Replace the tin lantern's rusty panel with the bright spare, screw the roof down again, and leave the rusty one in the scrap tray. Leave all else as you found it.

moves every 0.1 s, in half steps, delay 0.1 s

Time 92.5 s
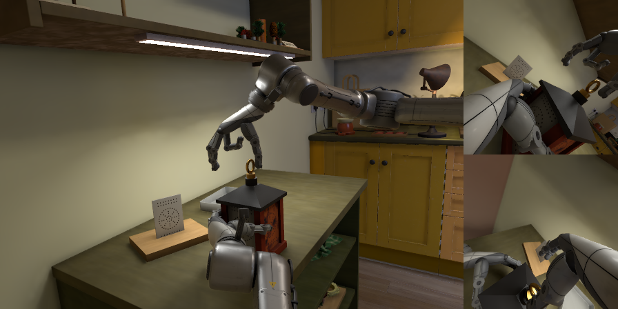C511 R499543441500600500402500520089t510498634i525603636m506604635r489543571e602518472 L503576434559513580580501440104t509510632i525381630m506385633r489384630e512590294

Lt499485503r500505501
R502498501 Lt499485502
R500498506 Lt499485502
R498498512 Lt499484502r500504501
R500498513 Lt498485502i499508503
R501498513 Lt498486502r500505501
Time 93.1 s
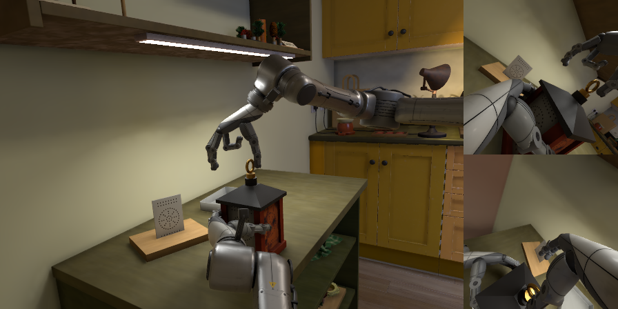C511 R499543443500600500402500520089t510498634i525603636m506604635r489543571e602518472 L503576434559513580580501440104t509508632i525381630m506386633r489384630e512590294

R501498515 Lt498486502
R496498516 Lt498486502i500510503
R493498514 Lt498486502
R490498511 Lt498486502
R491498507 Lt498486502i500509503
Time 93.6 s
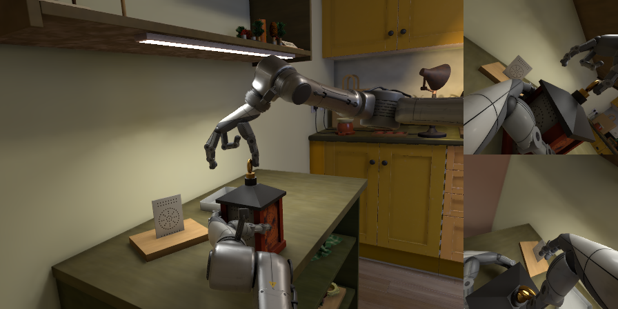C511 R497543446500600500402500520090t510497634i525603636m506604635r489543571e602518473 L503576434559513580580501440104t509508632i525381630m506385633r489384630e512590294

R492498504t500502500 Lt498486502
Lt498486502
Lt497486502
Rt500503501 Lt497487502
Lt497487502
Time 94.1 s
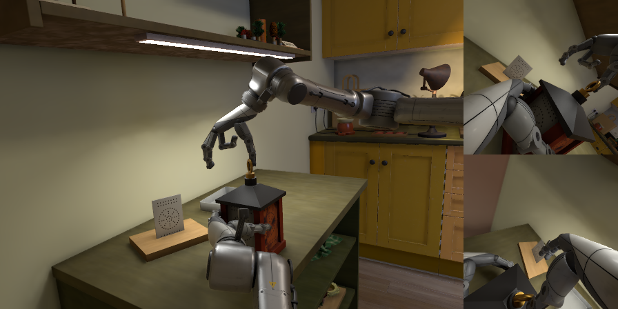C511 R496543447500600500402500520091t510497633i525603636m506604635r489543571e601518472 L502576434559513580580501440104t509508632i525381630m506385633r489384630e512590294

R497498501t501504501 Lt497486502
R490500505 Lt497486502
R482500504 Lt497486502
R478500496 Lt497487502
R478498485 Lt497487501
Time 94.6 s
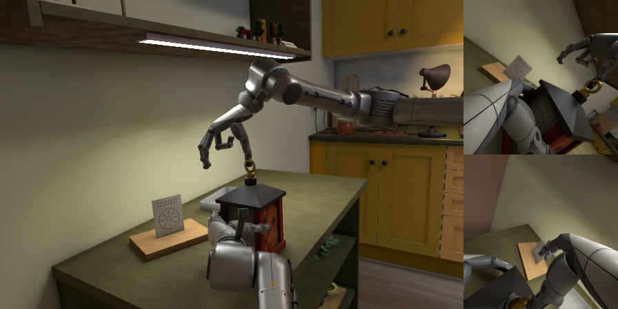C511 R493543448500600500402500520089t510498634i525603636m506604635r489543571e599518471 L502576434559513580580501440104t509508632i525381630m506385633r489384630e512590294

R481498470 Lt497487501
R493496461t500503500 Lt497487501
R509496459 Lt496488501
R525498467t500500499 Lt496488501r501506502
R538498484t500497499 Lt496488501
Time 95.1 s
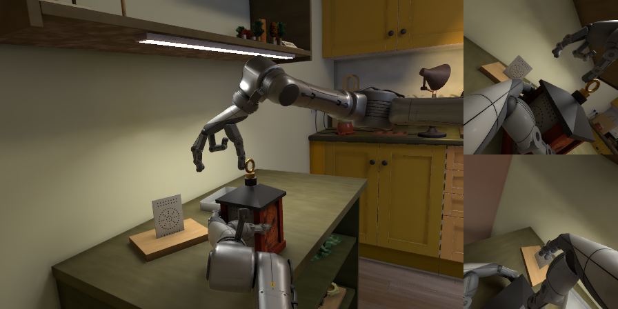C511 R490543440500600500402500520084t511503634i525603636m506604635r489543571e595518468 L503576434559513580580501440104t509507632i525381630m507385633r489384630e512590294

R542498503t499495499 Lt496488501
R537498522t499494499 Lt496488501r500508502
R526498533t499493499 Lt496488501
R510498542 Lt496488501
R492498538t499495500e503494503 Lt496488501i499510503
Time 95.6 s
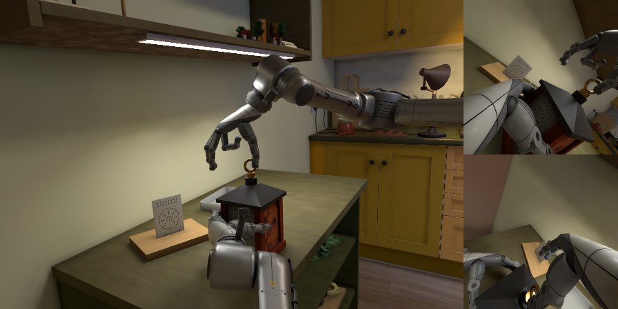C511 R498543443500600500402500521088t510500633i525603636m506604635r489543571e601519472 L503576434559513580580501440104t509508632i525381629m507385633r489383630e512590294

R474498529 Lt495488501
R466496511 Lt495489501
R465498491t500503501 Lt495489501
R471498474t501504501 Lt495489501
R484498462t501505501 Lt495488501
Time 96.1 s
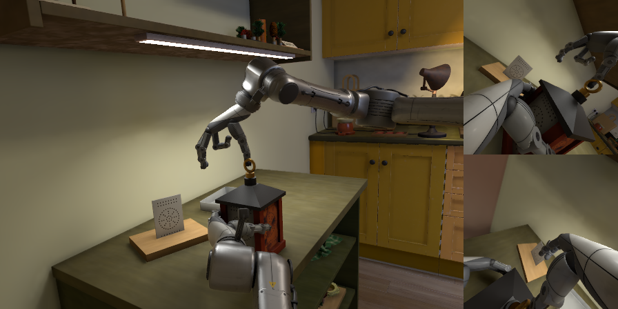C511 R491543447500600500402500520094t509493633i525603636m506604635r489543571e598518470 L502576434559513580580501440104t509508632i525381629m507385633r489384630e512590294

R501496458t501506501 Lt495488501
R518498462 Lt495488501
R533498474 Lt495488501
R543498494 Lt495489501
R540496513 Lt495489501
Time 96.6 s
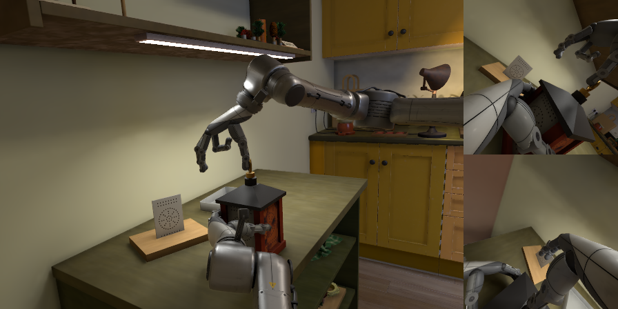C511 R493543439500600500402500520085t511502634i525603636m506604635r489543571e596518468 L503576434559513580580501440104t509508632i525381629m507385633r489384630e512590294

R530498528t499496499 Lt495488501
R517498534 Lt494488501
R503498533t499495499 Lt494489501
R495498526 Lt494489501
Rt500498500 Lt494489501
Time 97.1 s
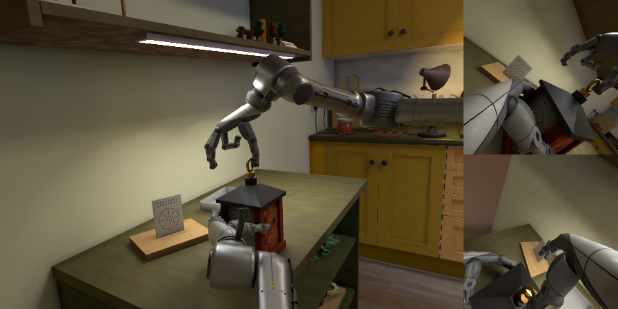C511 R498543445500600500402500521090t510498633i525603636m506604635r489543571e602519472 L503576434559514580580500440104t509508632i525381629m507385633r489384630e512590294

Lt494489501
Rt500501500 Lt494489501
Lt494489501
Rt500502500 Lt494489501
Rt500502500 Lt494489501i500509504
Rt500503501 Lt494489501
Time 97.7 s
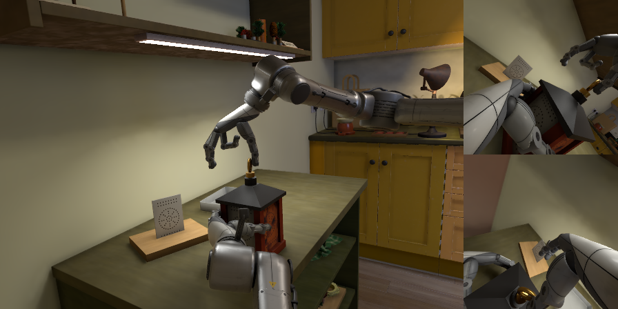C511 R497543446500600500402500520091t510496633i525603636m506604635r489543571e602519472 L502576434559513580580501440104t509508632i525381630m507385633r489384630e512590294

Lt494489501
R501496498t500503501 Lt494489501i500511504
Rt501504500 Lt494489501
Lt494489501
Lt494489501
R499498504 Lt494488501i500511503
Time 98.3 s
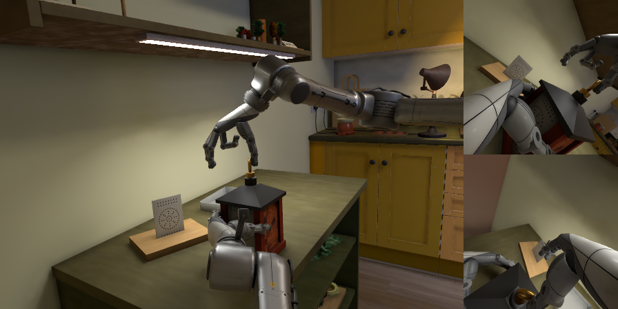C511 R497543446500600500402500520090t510498633i525603636m506604635r489543571e602519472 L502576434559513580580501441104t509508632i525380630m507386633r489384630e512591294

R493498508t500503501 Lt494488501
R486498510 Lt494488501m501504500
R479498505 L502498501500500500500t494488501i500509503r500508502
R472498494 Lt494488501
R471498481 Lt494488501
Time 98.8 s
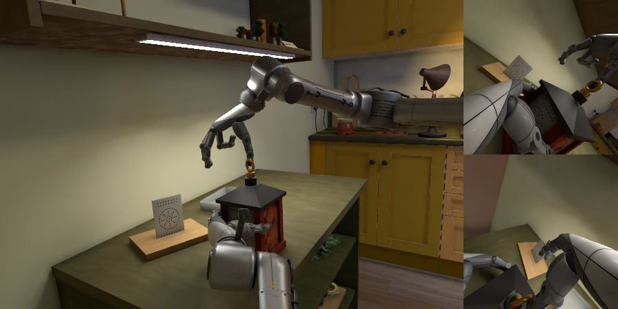C511 R494543448500600500402500520089t510498634i525603636m506604635r489543571e600519471 L502576434559513580580500441104t509508632i525381630m507386633r489384630e512591294

R481498465e472492479 Lt494488501m500504501e495496502
R494498457 Lt494488501
R515496461 Lt494488501
R532498471500500500500t500499500 Lt494488501
R541498492 Lt494488501
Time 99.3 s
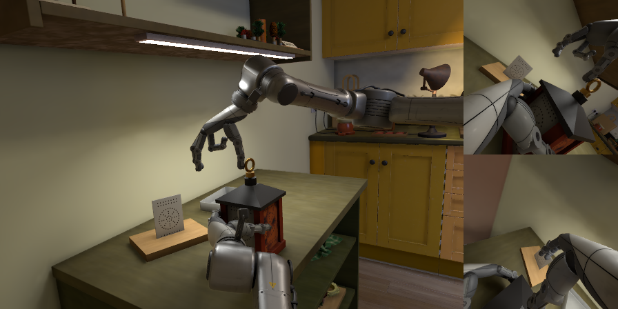C511 R490543440500600500402500520085t511503635i525603636m506604635r489543571e595517467 L502576434559513580580500441104t509509632i525381630m507386633r489384630e512591294

R544498508t499496499 Lt494488501
R533498525t499495499 Lt494488501
R520498537t499494499 L503498499t494488501
R501498543 L503498499t494488501
R484498537t499495499 Lt494488501
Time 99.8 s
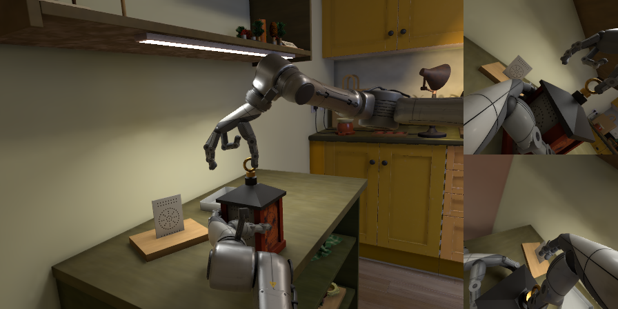C511 R498543443500600500402500520087t510500634i525603636m506604635r489543571e601518472 L503576434559513580580500441104t509508632i525381630m507386633r489384630e512590294

R469498521 Lt494488501i499510503
R463496501t500501500 Lt495488501
R466496481 Lt495488501r501509502
R476498468t501504501 Lt495488501
R494498459t501505501 Lt495488501
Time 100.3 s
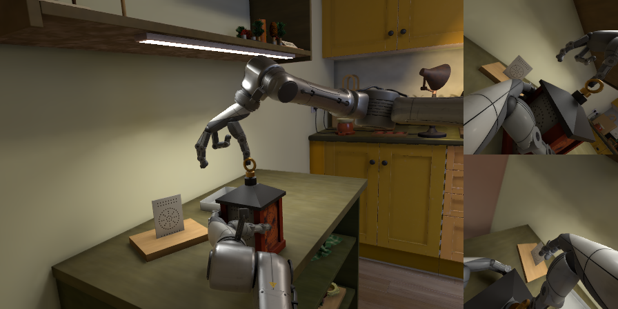C511 R491543447501600500402501520093t509494633i525603636m506604635r489543571e597518469 L502576434559513580581500441104t509508632i525382630m507386633r489384630e512591294

R511498457t501505501 Lt495488501
R529498468 Lt495488501
R540498485e520502516 Lt495488501
R542498507e528500521 Lt495488501
R537498522t500497499e530500522 Lt495488501
